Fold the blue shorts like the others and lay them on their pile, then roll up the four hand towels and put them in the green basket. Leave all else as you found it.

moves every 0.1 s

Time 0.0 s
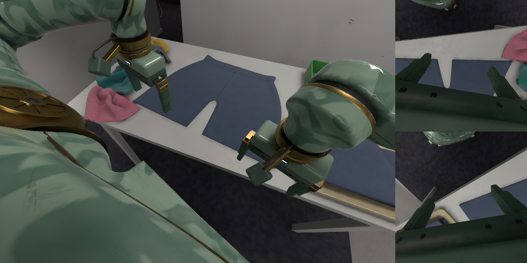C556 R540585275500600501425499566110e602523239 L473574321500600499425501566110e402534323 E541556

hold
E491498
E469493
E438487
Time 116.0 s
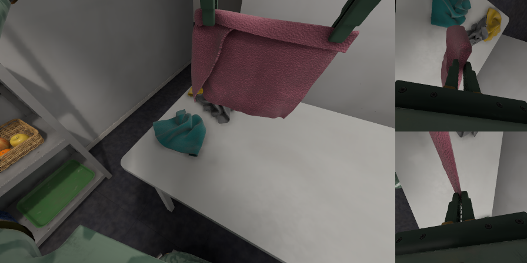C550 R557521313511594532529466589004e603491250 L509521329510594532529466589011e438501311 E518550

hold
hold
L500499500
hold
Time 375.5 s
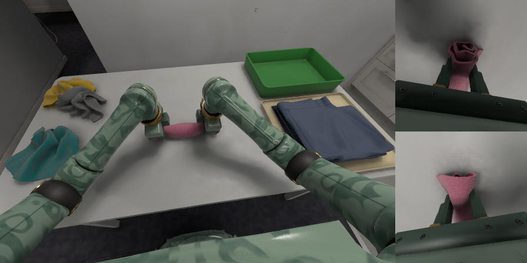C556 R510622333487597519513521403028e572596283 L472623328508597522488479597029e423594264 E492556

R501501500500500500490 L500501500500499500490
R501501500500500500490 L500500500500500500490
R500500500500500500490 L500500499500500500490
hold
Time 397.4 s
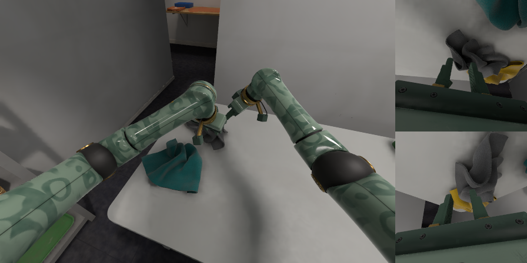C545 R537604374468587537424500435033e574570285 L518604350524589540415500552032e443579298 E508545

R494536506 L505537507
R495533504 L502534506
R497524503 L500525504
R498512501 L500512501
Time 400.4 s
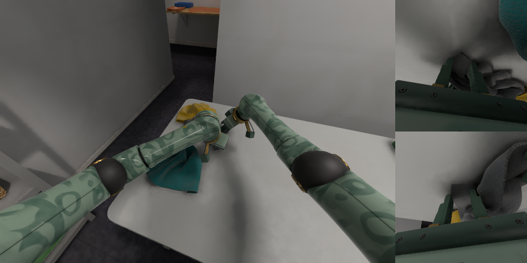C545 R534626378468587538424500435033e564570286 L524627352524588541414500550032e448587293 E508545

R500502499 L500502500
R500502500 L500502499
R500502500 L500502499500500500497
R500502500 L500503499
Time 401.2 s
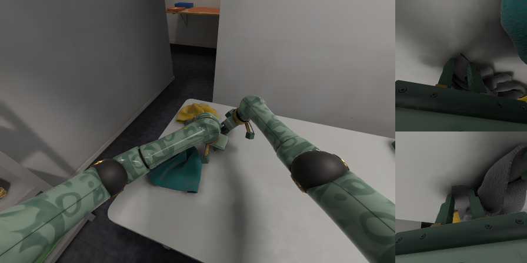C545 R534627378467586538424500435028e564570286 L524628352524588541414501550026e448587293 E508545

R500503500500500499495 L499503500500500500496
hold
hold
L500503500499500501500
R500502499500500500495 L500503500499500501495
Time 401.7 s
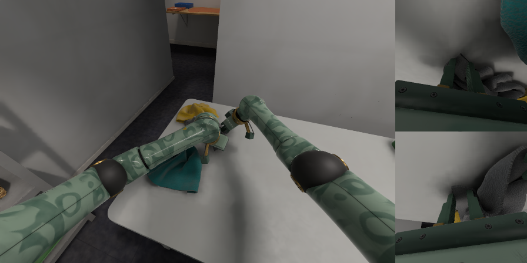C545 R534627378468586539424500435023e563570286 L524628352524588541414501550022e448587293 E508545

hold
L499502500
hold
R500502500499500500495 L499503500500500500496
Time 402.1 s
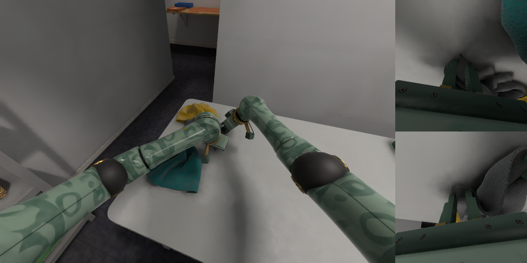C545 R534627378467586539424500435018e564571286 L524628352524588541414501551017e448587293 E508545

hold
hold
R500503499
R500503499500500500493 L499502500499500501493
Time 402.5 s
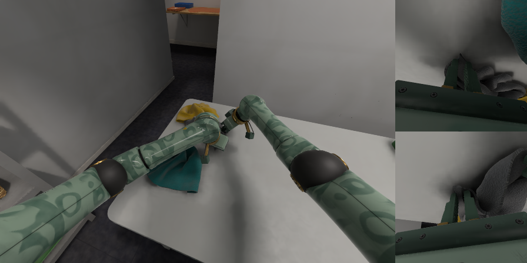C545 R534627378467586538424500435013e563570286 L524628352525588541414501551014e448588293 E508545

R501502499500500500493 L499503500499500501493
R501503499
hold
hold
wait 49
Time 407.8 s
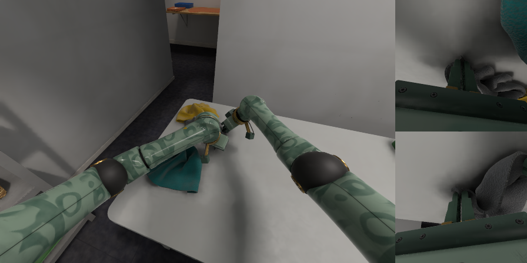C545 R534627378467586539424500435005e564571286 L524628352524588540414501551005e448587293 E508545

R504496498499501499500 L500495498500501500500
R508488496500503499500 L500487496501503500500
R513478493500504500500 L500477494501505500495
R517472489500505501500 L499470491501506500500
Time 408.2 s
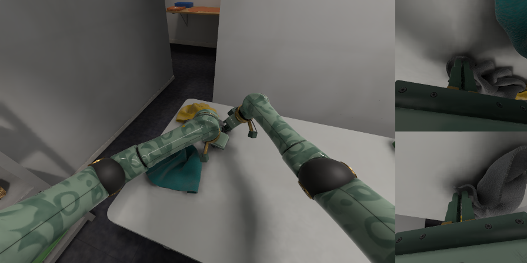C545 R537622376469586540421500438004e570575283 L524623350526588540416500554002e446587293 E508545

R518471486501507501500 L497469491502506499500
R519473484502508501500 L496472492502506498500
R519474481502508501500 L495474493502507498500
R520474480502507502500 L494475493502507499500
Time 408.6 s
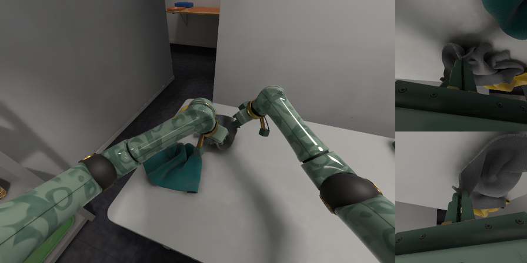C545 R545610370473585545415501447004e582581277 L522611347532586540422500562002e441584295 E508545

R519475479502507502500 L494475492501506499500
R519474480502508501500 L495475492501506498500
R517473481502509501500 L495474494502507498500
R515471482502510502500 L495472495503508498500
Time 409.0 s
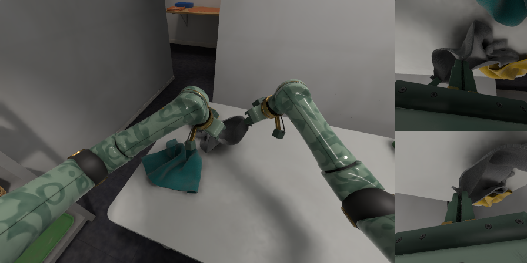C545 R553599361477582551409501458004e592583271 L520600344538584539428500569002e437582297 E508545

R515470483503511501500 L495470496503508497500
R514468483504512501500 L495469498503508496500
R513467484504513501500 L493468499503508496500
R512466485504514501500 L493467499503508496500
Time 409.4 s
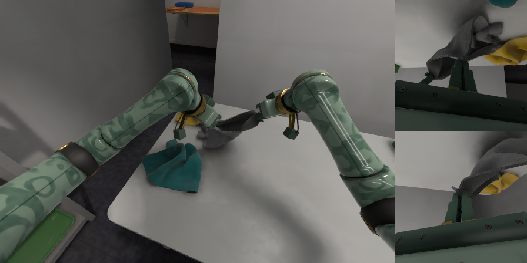C545 R559586354485579559403501474004e599582268 L517587343547580538437500577002e432577299 E508545

R511465485504514501500 L493466500503509496500
R510465485504513501500 L494466501503509495500
R508465487504510501500 L494466501503506495500
R505464488505507501500 L495465501504504495500
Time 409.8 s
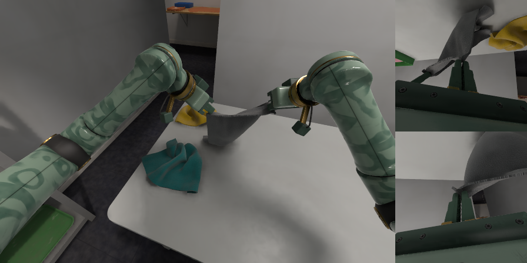C545 R563572347495575566400500492004e603577269 L515573343556575536446500584002e427571301 E508545

R504463488506504501500 L496464502504503494500
R503463488507502501500 L497464502504501493500
R501463489508500500500 L497464502504500493500e499491503
R501462489508500500500 L497463502504500494500e500490504
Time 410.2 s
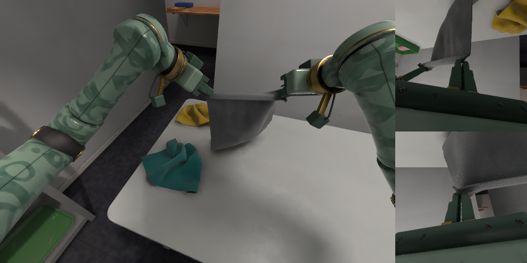C545 R564556342497567574400500495004e607571270 L513557344564567539448500585002e426567303 E508545

R500462490507500500500 L497462502504500494500e500488504
R499463491507500500500 L497464502504500494500
R499470492506501500500 L497470502504500495500
R499479494504501500500 L497480502502499496500
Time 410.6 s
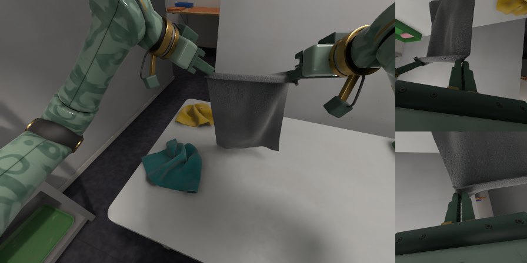C545 R563542338496560580400500496005e609563272 L512543345569559542448500586002e426562304 E508545

R500489498502500500500 L498489501501499498500
hold
L499500500
hold
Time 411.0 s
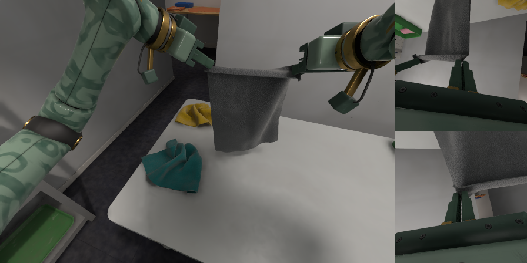C545 R563539338496558581400500495005e609561273 L512540345570557543448500585002e426561305 E508545

hold
hold
hold
hold
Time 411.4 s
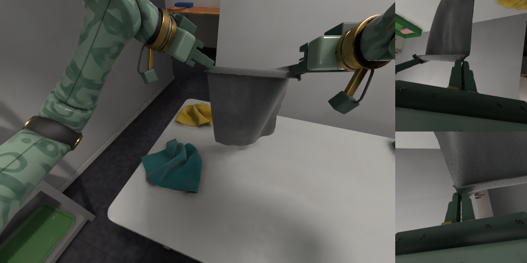C545 R563539338496558581400500495005e609561273 L512540345570557543448500585002e426561305 E508545

hold
hold
hold
hold
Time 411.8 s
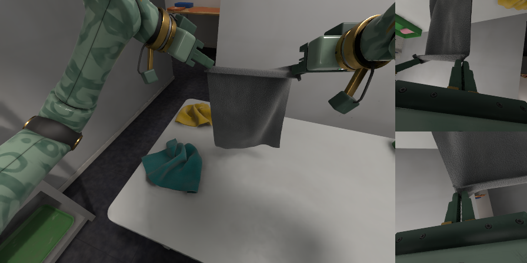C545 R563539338496558581400500495005e609561273 L512540345570557543448500585002e426561305 E508545

hold
hold
hold
hold
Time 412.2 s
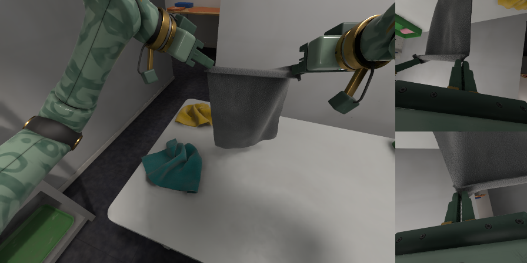C545 R563539338496558581400500495005e609561273 L512540345570557542448500585002e426561305 E508545

hold
hold
hold
hold
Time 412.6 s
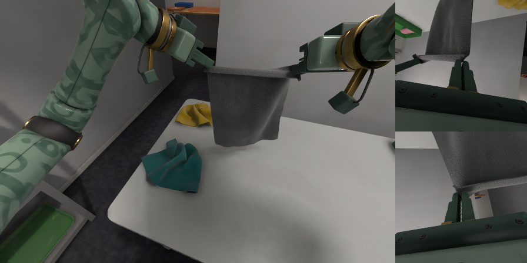C545 R563539338496558581400500495005e609561273 L512540345570557542448500585002e426561305 E508545

hold
hold
hold
hold
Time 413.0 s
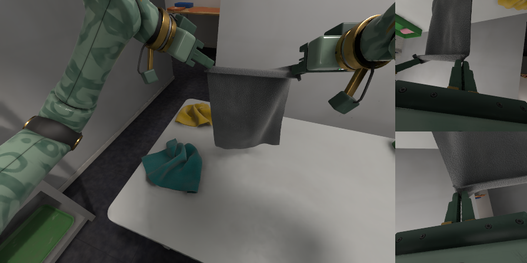C545 R563539338496558581400500495005e609561273 L512540345570557542448500585002e426561305 E508545

hold
hold
hold
hold
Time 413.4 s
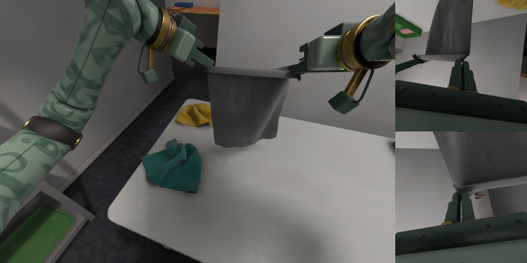C545 R563539338496558581400500495005e609561273 L512540345570557542448500585002e426561305 E508545

hold
L499500500
R500499500
R500498500501501499500 L500499499
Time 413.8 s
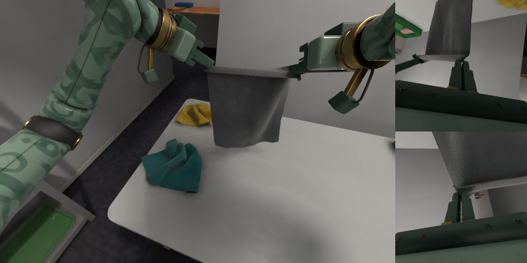C545 R563539338496558581400500495005e609561273 L512540346570557542448500585002e426560305 E508545

R500498500
hold
hold
hold
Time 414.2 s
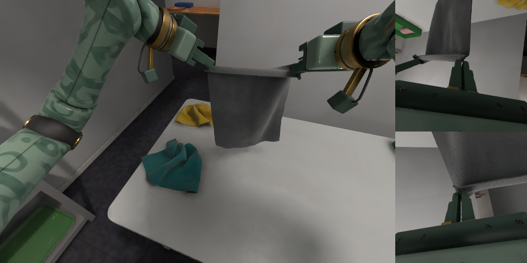C545 R563538338497557582400500496004e609561273 L512540345570557543448500585002e426560305 E508545

hold
R500499499
B499494496
B496484491
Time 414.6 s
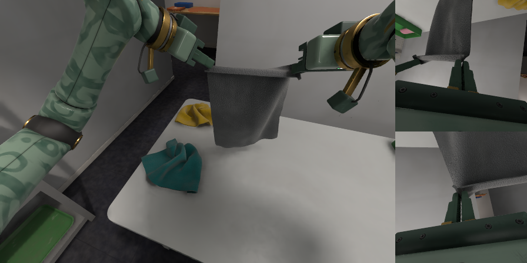C545 R563538338497558582400501496004e610561273 L512540345570557543448501585002e427560304 E508545

L503499498501500501500 B493474485
B491466479
B490458475
L500499500 B488453473
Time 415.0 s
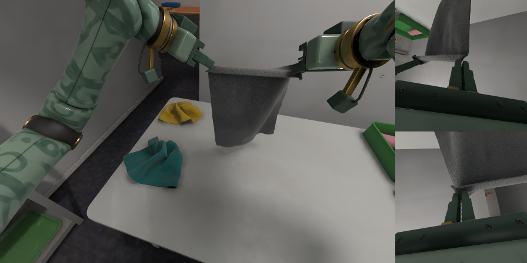C545 R563538338497557582400501496004e609561273 L512540345570557543448500585002e427560305 E508545

B487450471
B487448470
B487450470
B488454473
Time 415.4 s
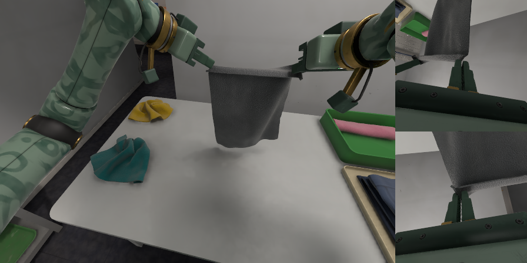C545 R563538338497557582400500496004e609561273 L512540346570557543448499585002e426560305 E508545

B490460477
B492468481
B495478486
B497488493
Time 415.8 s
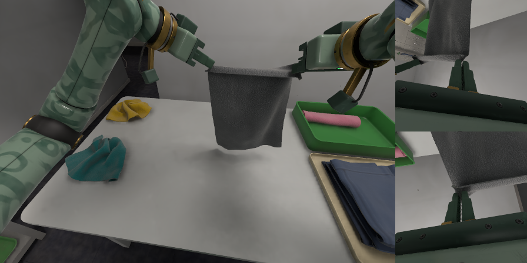C545 R563538338497557582400500496004e608561273 L512540346570557543448499585002e425560305 E508545

hold
hold
hold
hold
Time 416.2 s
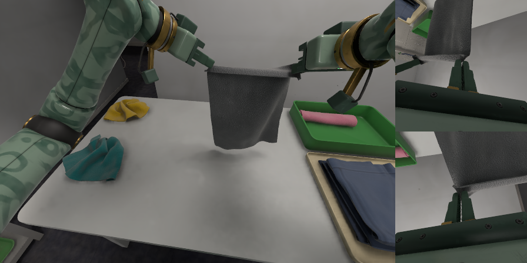C545 R563538338497557582400500496004e609561273 L512540346570557543448500585002e426560305 E508545

hold
hold
hold
hold
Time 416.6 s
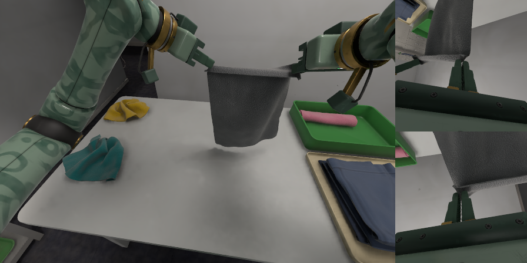C545 R563538338497557582400500496004e609561273 L512540346570557543448500585002e426560305 E508545

hold
hold
hold
hold
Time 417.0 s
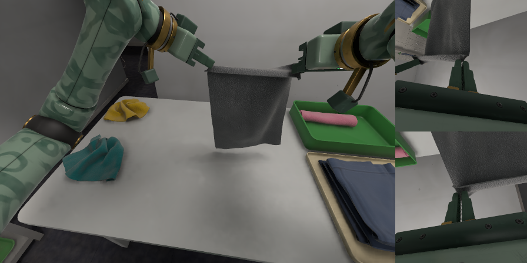C545 R563538338497557582400500496004e609561273 L512540346570557543448500585002e426560305 E508545

E492508
E476521
E465531
E469527
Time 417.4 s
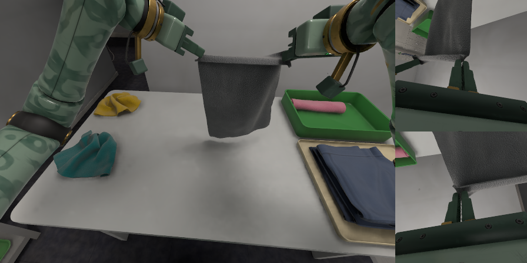C549 R554537343491557581401500488004e605559281 L503538347566557548442500581002e421559300 E504549

hold
hold
hold
hold
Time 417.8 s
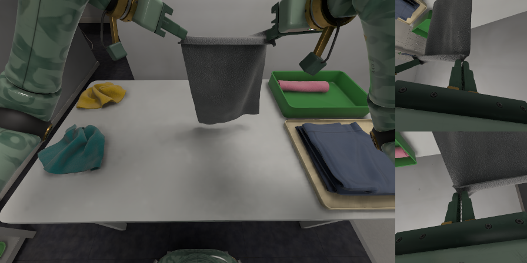C552 R547535347485557581402500482004e601558289 L496537347563557552436500577002e416557295 E500552

hold
hold
hold
hold
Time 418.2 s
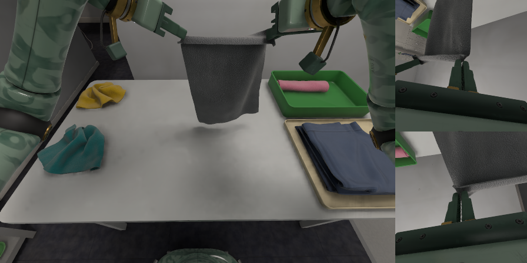C552 R547535347485557581402500482004e601558289 L495537347563557552436500577002e416557295 E500552

hold
hold
hold
hold
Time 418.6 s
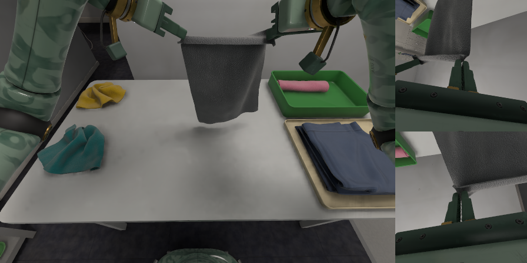C552 R547535347485557581402500482004e601558289 L495537347563557552436500577002e416557295 E500552

hold
hold
hold
hold
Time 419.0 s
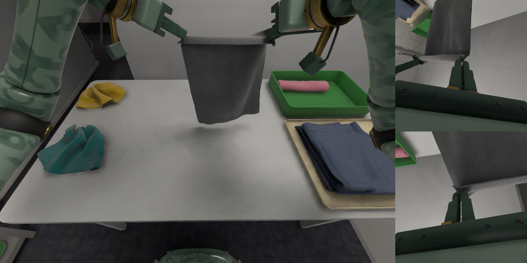C552 R547535347485557581402500482004e601558289 L495537347563557552436500577002e416557295 E500552

hold
hold
R499499500 L499499500
R496500507 L496499507
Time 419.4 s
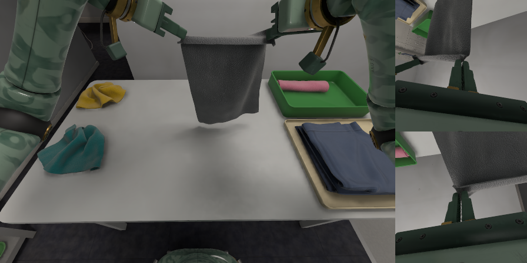C552 R546535347485557581402500482004e601558289 L495537347563557552436500577002e416557295 E500552

R491500515 L491500515
R486500525 L486500525
R483500532 L482500531
R482501535 L482500534500500500500
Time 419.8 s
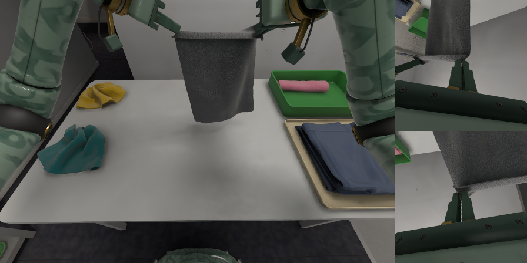C552 R541536357486558580402500482004e593558293 L490537357563558552437500577002e416556295 E500552

R482501536 L482501536
R482502538 L482501538
R482504540 L482503540
R484507540 L483507540
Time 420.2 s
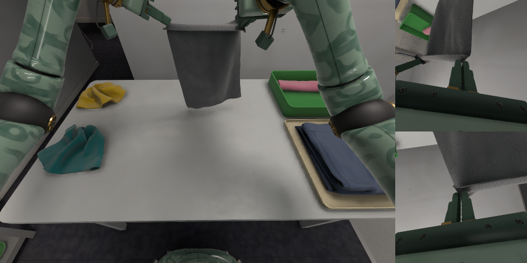C552 R534537374486558580402500482004e582556297 L483538374564558551437500578002e420553297 E500552

R486512536 L486512536
R491518517501500500500 L491519518500499501500
R496524496500499500500 L495525497
R500525479498500500500 L498526479499500502500e489527491
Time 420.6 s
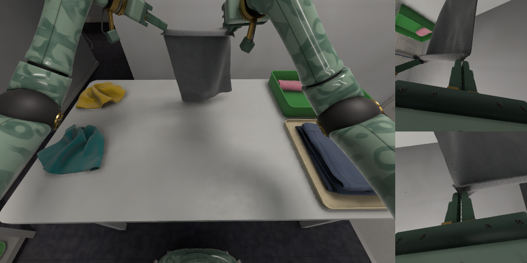C552 R529545382485559580402500481004e578558297 L479546382563558552436500577002e422554297 E500552

R500523469497500500500 L500523469498500503500
R500521464496500499500 L500521464497500504500
R500520463495500499500 L500520462496501504500
R500522464495500499500 L500522464496501504500
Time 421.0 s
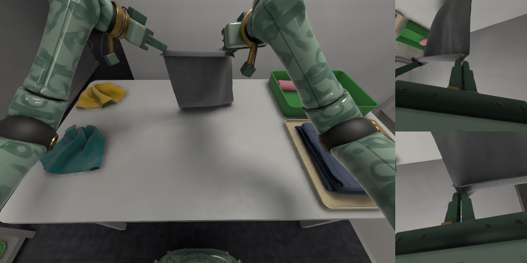C552 R529554368485563577402500481004e582567293 L479556368559563550436499577002e415565292 E500552

R500524466495500499500 L500525466496501504500
R500526467494501499500 L500527467496501504500
R500528468494501499500 L500528467496500504500
R500529468495500499500 L500529468496500504500
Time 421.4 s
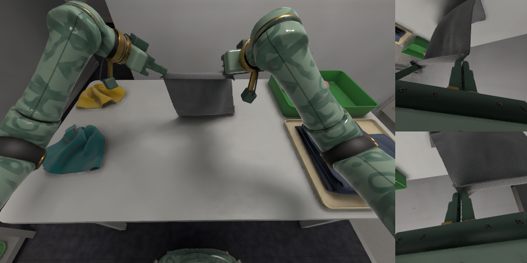C552 R529566354486568572402500482004e586575288 L479567354556568547436500577002e407571285 E500552

R500529469495500499500 L500530469497501504500e489517483
R500530469494500499500 L500530469497501503500e490517482
R500530469494500499500 L499530469496500504500e490514482
R500529469495500498500 L499529469496500504500
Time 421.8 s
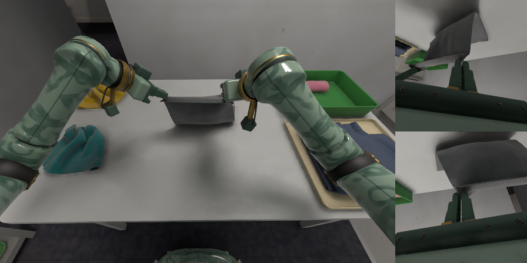C552 R529579341487573567402499482004e590582282 L479580341553573544436500577002e403578277 E500552

R500530469495500498500 L500529469496500504500
R500530470494500499500 L500530470496501504500
R500530470494500499500e504517482 L499530471497501504500
R500529470495500499500 L500530470497500504500
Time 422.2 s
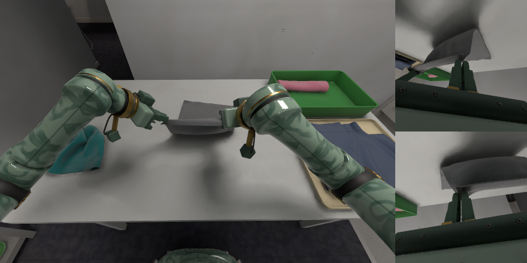C552 R529592328488578561402499481004e592589274 L478593329549578540437500577002e399583269 E500552

R501529471495500499500 L499530470496500505500
R501530471495500499500 L500530471496500505500
R500531471495500498500 L500530471497500504500
R500530471494500498500 L499531471497500504500e498513480
